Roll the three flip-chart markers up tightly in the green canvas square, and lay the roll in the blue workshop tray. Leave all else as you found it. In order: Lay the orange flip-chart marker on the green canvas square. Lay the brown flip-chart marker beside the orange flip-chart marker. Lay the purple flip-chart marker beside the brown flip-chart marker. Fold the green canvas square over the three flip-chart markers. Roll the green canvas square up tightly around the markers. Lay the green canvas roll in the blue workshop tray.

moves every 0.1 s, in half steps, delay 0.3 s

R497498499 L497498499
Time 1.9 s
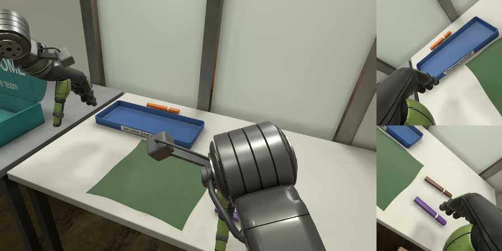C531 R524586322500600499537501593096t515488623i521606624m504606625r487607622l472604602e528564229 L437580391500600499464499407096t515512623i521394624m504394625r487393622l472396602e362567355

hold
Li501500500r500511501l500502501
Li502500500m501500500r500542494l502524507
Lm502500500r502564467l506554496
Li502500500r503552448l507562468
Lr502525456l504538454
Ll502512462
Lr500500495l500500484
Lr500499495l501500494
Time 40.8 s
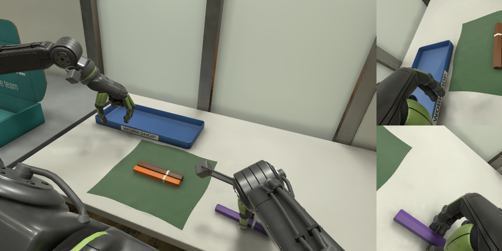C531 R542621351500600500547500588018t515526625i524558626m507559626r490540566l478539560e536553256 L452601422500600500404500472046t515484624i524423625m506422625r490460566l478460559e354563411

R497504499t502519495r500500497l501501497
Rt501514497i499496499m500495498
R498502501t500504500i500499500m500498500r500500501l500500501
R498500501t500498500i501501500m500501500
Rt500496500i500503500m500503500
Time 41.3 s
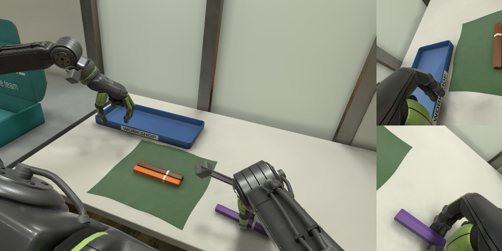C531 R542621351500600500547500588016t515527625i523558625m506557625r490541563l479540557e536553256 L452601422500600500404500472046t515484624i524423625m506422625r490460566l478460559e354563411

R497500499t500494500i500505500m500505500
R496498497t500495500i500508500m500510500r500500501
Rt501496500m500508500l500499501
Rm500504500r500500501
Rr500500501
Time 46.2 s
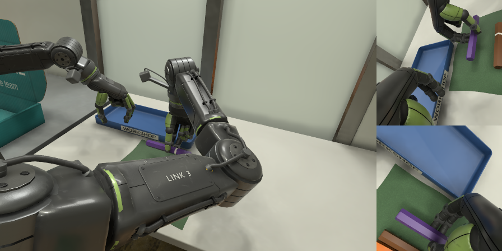C531 R495610400480585451533553578015t514531624i523562625m506562625r490543556l478542551e522572333 L452602422500600499404500472046t515484624i524423625m506422625r490460566l478460559e354563411

R495512489500502500500
R491522480
R489526476501502502500
R490526478
R492522484
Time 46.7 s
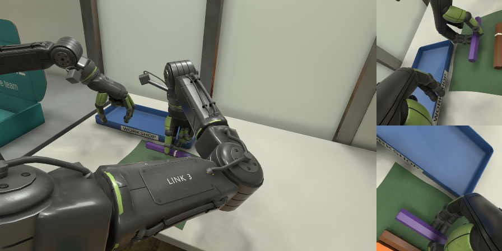C531 R495613398479585452534552578015t514531624i523562625m506562625r490543556l478542551e522573332 L452602422500600499404500472046t515484624i524423625m506422625r490460566l478460559e354563411

R495516489
R497508493
hold
hold
hold
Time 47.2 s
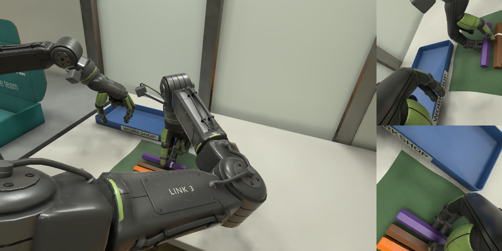C531 R493619394478585453534552578015t514531624i523562625m506562625r490543556l478542551e523577328 L452602422500600499404500472046t515484624i524423625m506422625r490460566l478460559e354563411

hold
hold
R502498499
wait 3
R499496498t501507498i500497499m500497499
R499494498t500501500i500499500m500499500
R499494498t500498500i500502500m500502500
R497494499t500496500i500504500m500504500
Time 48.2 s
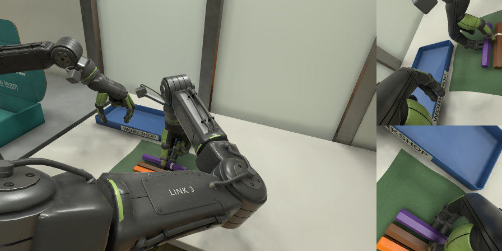C531 R493619394478585453534552578015t514531624i523562625m506562625r490543556l478542551e523578328 L452602422500600499404500472046t515484624i524423625m506422625r490460566l478460559e354563411

R498494501t500490500i500511500m500511500r500499502l500499501
R498494501t501486500i500514500m500514500r500497503l501497503
R498494496t501490500r500498506l500499504
R497494493i500505500m500505500r500499504l500499503
R497496493l501499506
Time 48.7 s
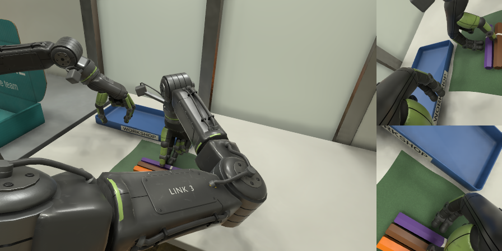C531 R493618394478585453534552578030t514524625i524569625m506569625r490542557l478541551e523577328 L452602422500600499404500472046t515484624i524423625m506422625r490460566l478460559e354563411

R497496493r500500502
R496496491r500500502
R496496491r500500502
R497496493r500500502
R497494495r500500502
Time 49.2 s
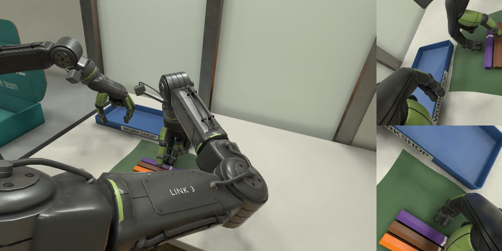C531 R492617393478585453534552578046t515516625i524577625m506577625r490540562l479539559e524577328 L452602422500600499404500472046t515484624i524423625m506422625r490460566l478460559e354563411

R499486498r500500502
R500472500
R500456500e503474512
R500446500e508462512
R500462500e506470508
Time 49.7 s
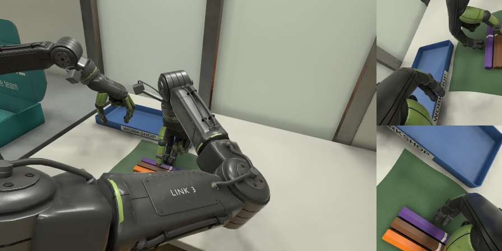C531 R492615392478585453534552578046t515516625i524577625m506577625r490540565l479539559e524577327 L452602422500600499404500472046t515484624i524423625m506422625r490460566l478460559e354563411

hold
hold
hold
hold
hold
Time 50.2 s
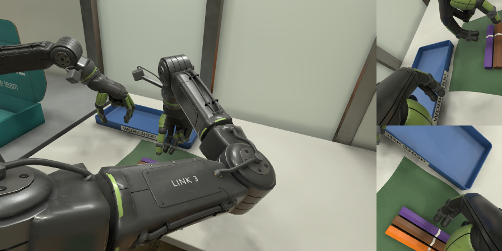C531 R492607393478585453534552578046t515516625i524577625m506577625r490540566l479539559e526571329 L452601422500600499404500472046t515484624i524423625m506422625r490460566l478460559e354563411

Lt500503501i499496501m499505498
Lt500511502i497487502m499517488
Lt500521500i495478500m499530471
Lt500523498i494477497m500526461
Lt500517497i494485496m501516463
Lm501506481
Lt500504499m500502493
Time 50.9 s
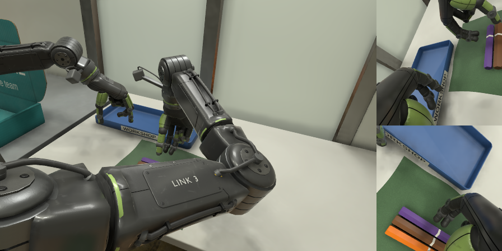C531 R492607393478585453534552578046t515516625i524577625m506577625r490540566l479539559e526571329 L452602422500600499404500472058t515499626i520405627m505447605r490460566l478460559e354563411

Lm500500496
hold
hold
Ri500501500
Rt500496500i499505501m500495498
Rt500487501i497515501m499482487
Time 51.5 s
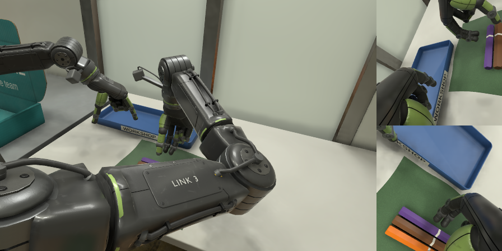C531 R492607393478585453534552578046t515516625i524577625m506577625r490540566l479539559e526571329 L452602422500600499404500472072t515513623i515394623m506456575r490460566l478460559e354563411

Rt500478500i495523500m499470468
Rt500476498i494522498m500474459
Ri494514497m501486468
Rm501495483
Rm501498493
Rm500500494
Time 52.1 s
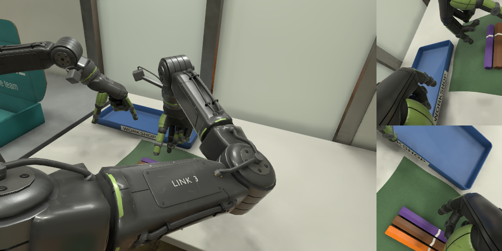C531 R492607393478585453534552578063t515496625i519601626m505548595r490540566l479539559e526571329 L452602422500600499404500472072t515513623i515394623m506456574r490460566l478460559e354563411

hold
hold
hold
hold
R512498503508478503500t500504501i500498501 L513502499500510500500t500498501i500504502
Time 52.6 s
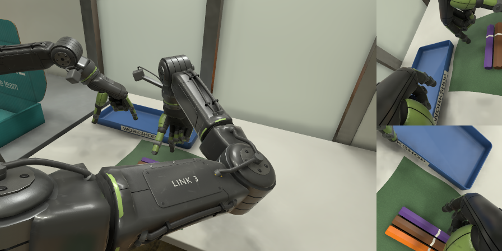C531 R492607393478585453534552578072t515488623i515606624m506544575r490540566l479539559e526571329 L452602422500600499404500472072t515513623i515394623m506456574r490460566l478460559e354563411

R524498509516456506500t500517502i500488502 L526506499500520500500t500488501i500519502
R531498510519450507500t500516501i500489502 L532506498500524500500i500518502
R531498510520448506500t500513500i500488500 L530506499502522499500t500487501
R530498508520448506500t500510499 L528506498502522499500i500510500
R530498508521448508500t500507500i500498498 L528506498500524500500t500494499i500509500
R530500508521448508500t500509500i500492499 L528506498500524500500t500491500i500504500
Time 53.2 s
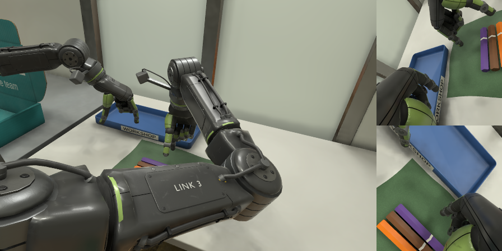C531 R497607395487589456511545588053t515501625i515594627m506544574r490540566l479539559e528571326 L457603422500600499401500483056t515504625i515410626m506456574r490460566l478460559e359564411

R530500508520448506500t500503500i500498500 L530508497500522500500t500489500i500503500
R530498508519448507500t500506500i500494500m500500499r500500499l500501499 L528508498499522498500t500501500
R530498508519448507500t500502500i500495500m500499500r500500501l500501500 L529506500501522497500t500499500i500508499m500500499r500500499l501500500
R528500509520448506500i500495500 L529506500502522499500t500498500i500501500m501500500r500499500
R528500509520448506500i500495500m500500501r500500501l500500501 L528508498500522500500t500497500m500500501
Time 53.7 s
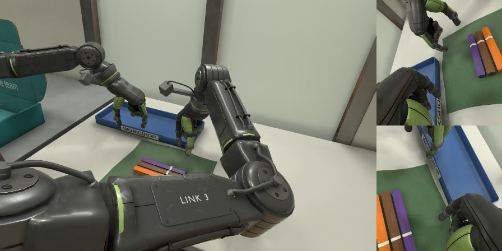C531 R506608398499596471463527589036t515513624i515585625m506544574r490540566l479539559e530573320 L465605422500600500400500505037t515490625i515419626m506456574r490460566l478460559e368566411

R531498510520448506500t500504500i500495500m501500500r500500499l500499500 L530512499500522500500t500497499m500500501r500500501
R533502509520448506500t500499500i500499500m500501500r500500499 L530516499500520500500t500499500i500501500
R536516512518454505500t500499500i500499500 L526520499502514499500t501494499i501507499m500500498r500500499l500500499
R536528512515462504500i500501500 L520520500502506499500t500498500i500500499m500500499r500500499l500501501
R523518507510478502500r500500501 L509512500i500498500m500500501
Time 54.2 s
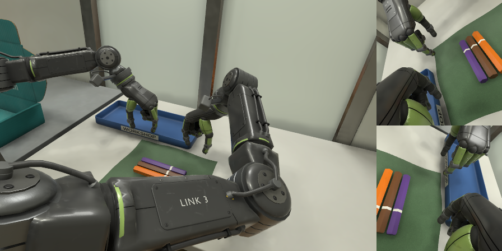C531 R515608402502599489423508564030t515516624i515578625m506543574r490540566l479539560e529574322 L474608423500600500404500526033t515488625i515422626m506456575r490459566l479460559e380567409

R507504501502492499500m500499500 Lm500500501r500500501
hold
hold
hold
hold
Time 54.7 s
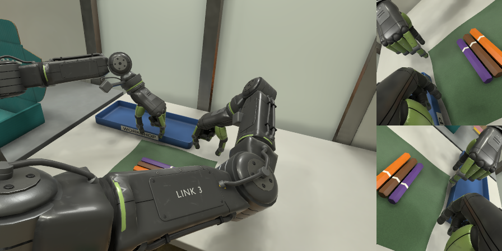C531 R522613404499600500409499540031t515515624i515578625m506544574r490540566l479539559e526573327 L478613423500600500406500533030t515485624i515422625m506456574r490460566l479461560e387569407

R498506501502500499500 L493506499500502500500
R495522504502498499500 L483520501499506498500
R495534503500496500500 L479532503499506498500
R496536502 L486538504
R496530500 L494530501500502500500
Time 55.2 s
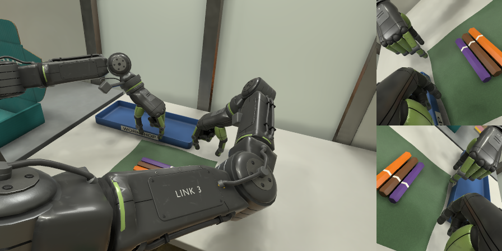C531 R522614405500600500408500540030t515515624i515578625m506543574r490540566l479539559e526573327 L478614423500600500406500534031t515485624i515422625m506456574r490460566l479461560e386569407

R497516499 L496516497
R499504498
hold
R499502498 L498504501t501499500
hold
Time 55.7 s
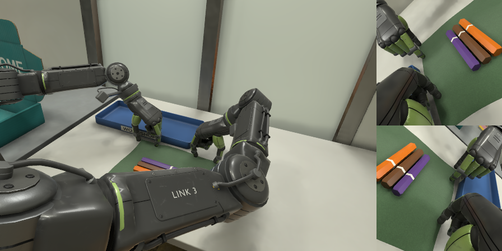C531 R522621405500600500408500539031t515515624i515578625m506543574r490540566l479539559e524576329 L475621423501600500407501536031t514485624i515422625m506456574r490460566l479461560e385574406

Li500499500
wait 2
Rt500505500i500495500 Lt500495500i500505500
R496502497 L499504498501498502500
Ri500495500 L499502498
R497502499t500504500i500495500 Lt500496500i500505500
R497502499t500504500i500495500 L497502499t500496500i500505500
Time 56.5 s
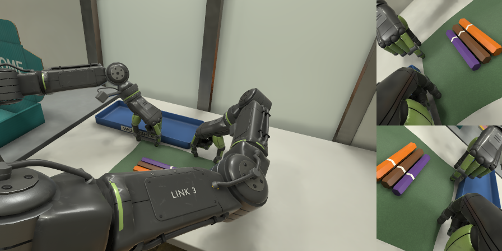C531 R522621405500600500408500539030t515516624i515578625m506543574r490540566l479539559e524576329 L475621423501600500407501536030t515485624i515422625m506456574r490460566l479461560e385574406

Ri500494500 L497504499t500496500i500505500
R496502497t500504500i500494499 L497504499t500496500i500506500
R497502499t500504500i500493499 L497504499t500496500i500506500
Ri500493499 Lt500496500i500507500
R497502499t500504500i500495500 L497504499t500496500i501508499
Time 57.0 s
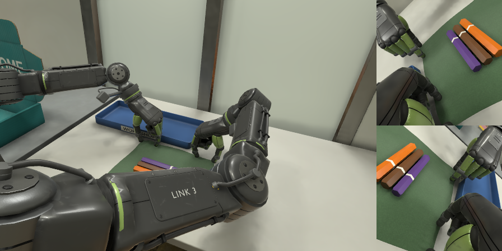C531 R522621405500600500408500539023t515520624i515573626m506543574r490540566l479539559e524576329 L476621423501600500407501536022t515478624i515426626m506457574r490460566l479461560e385574406

Rt500504500i500496500 Lt500496500i501508499
R495500498t500504500i500496500 L497502499t500496500i501507500
R495502498t500499500i500495500 Lt500496500i500505500
Ri501495500 L497504499t499496500i500506500
R497502499i501494500 L497504499t499496500i500508499
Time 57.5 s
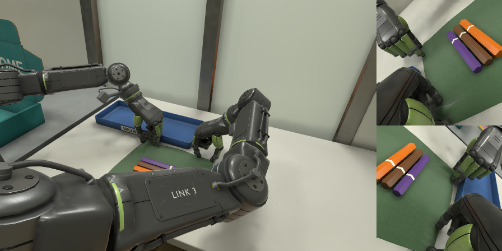C531 R522621405500600500408500539016t515524624i515567625m506543574r490540566l479539559e524576329 L476621423501600500407501536013t515473624i515433625m506457574r490460566l479461560e385574406

R497502499i501493500 L498504501t500496500
Ri501493499 Lt500495500
Ri501492499 Lt500495500i500503499
Ri501491499 Lt500495500
Rt501503499i501494498 Lt500495500
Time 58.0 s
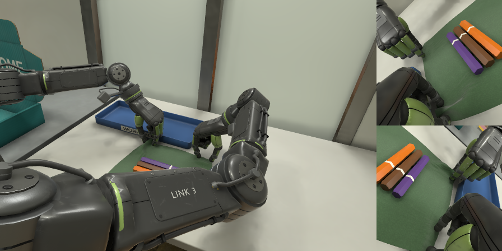C531 R521621406499600501408499539014t514523624i515563626m506543574r490540566l479539559e524576329 L477621423501600500407501536005t515467624i515437626m506457574r490460566l479461560e386573406

Rt501509499i501489497m500500499r500500498l500501499 Lt500495500
Rt501513498i502485495m500500497r500500497l501500497 L496502500t500495500
Rt501512498i503484495l501501497 Lt500494500
Rm500500497r500500497
Rt500504499i501490497m500500497r500500497l501500498 Lt500496499
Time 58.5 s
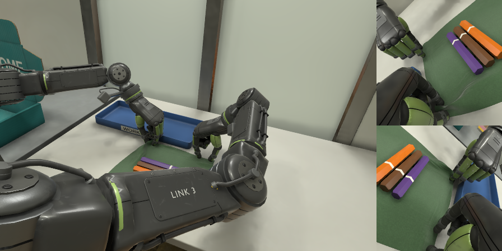C531 R520621406499600501408499538010t515526624i516560626m506543574r490540566l479539559e523576329 L477621423501600500407501536000t515460625i515437626m506456574r490460566l479461560e386573406

Rt500503499i500494498m500500497r500500497l500500498 L496502500t500496498i501507499m500500499r500500499l500499499
R497498499i501494498m500500497r500500497l500500498 L497498499500500500500t501491497i502513497m500500497r500500497l500500498
Rt500504499i501493497m500500497r500500497l500500498 Lt501489496i502515496l501500497
Rm500500497l500501498 Lt501488496m500500497r500500497l501500497
Rt500505499i501493498m500500497r500501498l500501498 Lm500500497r500500497
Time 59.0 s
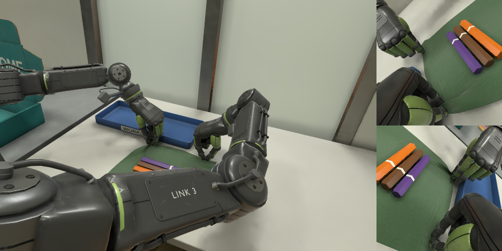C531 R521621406499600500408499539000t516537622i517548624m506543569r490540561l479539555e524576329 L477621423500600500407500536000t515454624i515439626m506456574r490460566l479461560e386573406

Rr500501498 Lm500500497r500500497l501500497
Rt500497502i499508502m500500503r500500503l500499503 Lm500500497r500500497
R499496498t500483502i498525501m500500510r500500508l500499507 Lm500500497r500500497l500500498
R499494498t500473501i498527501l500499507 Lm500500497r500500497l500500498
R497494499t500472500i498529500m500500505 Lm500500497l500499498
